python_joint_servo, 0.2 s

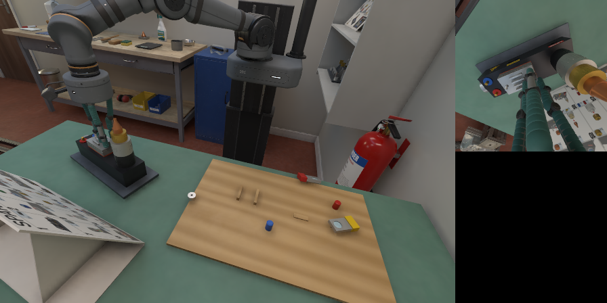R joints -4 49 67 49 -21 75 113, 571 -348 117, 0 0 -100, -1 100 0, 22. Torso joints 888. Base. Camera 1008 124 507, -78 -16 -60, -26 96 8
arm.servo_j([-0.067, 0.859, 1.170, 0.861, -0.362, 1.305, 1.974])
arm.gripper.move(0.022)
torso.move(0.888)
base.move(0.000, 0.000, 0.000)

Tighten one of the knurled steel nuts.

arm.servo_j([-0.099, 0.898, 1.193, 0.805, -0.377, 1.344, 2.399])
arm.gripper.move(0.016)
